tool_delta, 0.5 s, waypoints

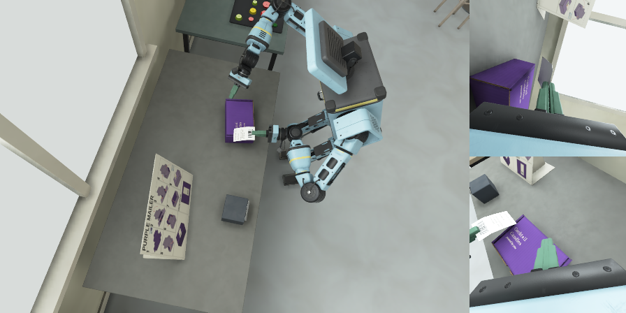R 101 1286 889, -39 71 -59, -83 1 56, 0. L 222 1324 693, -99 13 6, -13 -99 0, 0. Base. Camera 1464, 8 92 39, 100 -9 0

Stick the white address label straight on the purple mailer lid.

R500500500500500500501 L365506521501506499499 B500500500
